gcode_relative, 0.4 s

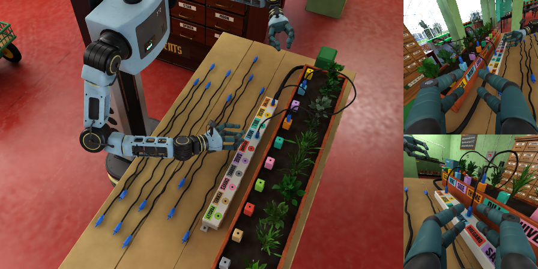R 519 -120 94, 66 74 -14, 75 -62 22, 20, tips 18 -18 131, 19 18 131, -19 18 131, -19 -18 131. L 528 316 181, 52 -82 -24, -85 -46 -27, 23, tips 19 19 131, 19 -20 131, -19 -20 131, -19 20 131. Base. Camera 753 -911 1202, -26 53 -81, 90 43 0

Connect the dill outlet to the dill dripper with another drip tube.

T1 G91 G1 X-16.3 Y-27.7 Z13.5 A-10.5 B-2.0 C3.0 S20.0
T2 G91 G1 X-18.5 Y6.2 Z-15.9 A13.1 B0.1 C-9.1 S22.8
